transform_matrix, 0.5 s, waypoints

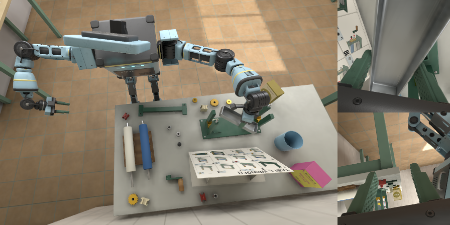R 279 -485 935, -5 77 -64, -100 -7 -1, 49. L 551 590 1094, 12 2 -99, -88 46 -9, 61. Base. Camera 808 174 1962, -37 2 -93, 11 99 -2
right matrix: 0.047 -0.998 -0.049 0.279 -0.640 -0.068 0.766 -0.485 -0.767 -0.005 -0.641 0.935; gripper: 0.049
left matrix: -0.458 -0.881 0.118 0.551 -0.886 0.464 0.023 0.590 -0.075 -0.094 -0.993 1.094; gripper: 0.061
base: 0.000 0.000 0.000

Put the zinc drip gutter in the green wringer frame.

right matrix: 0.047 -0.998 -0.049 0.279 -0.640 -0.068 0.766 -0.485 -0.767 -0.005 -0.641 0.936
left matrix: -0.070 -0.997 0.020 0.519 -0.945 0.072 0.319 0.621 -0.319 0.003 -0.948 0.964; gripper: 0.055
